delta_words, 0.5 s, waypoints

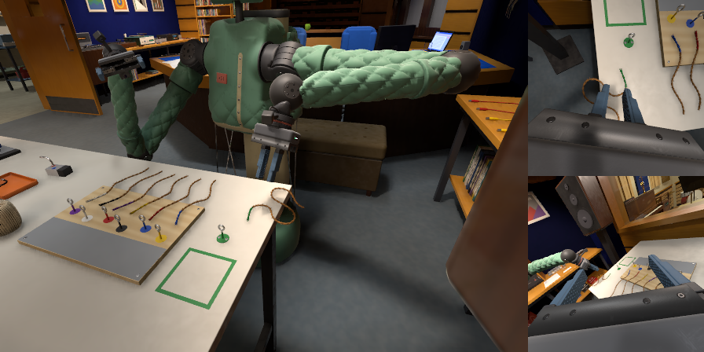R -429 135 864, 47 8 -88, -87 19 -45, 110. L -5 349 587, -28 88 -40, -79 2 61, 24. Camera 1255, -1 51 86, 100 3 0

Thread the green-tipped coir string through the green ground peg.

R right 1 up 1 away 1 tipaway 0 L left 43 down 53 away 1 tipaway 2 ccw 3
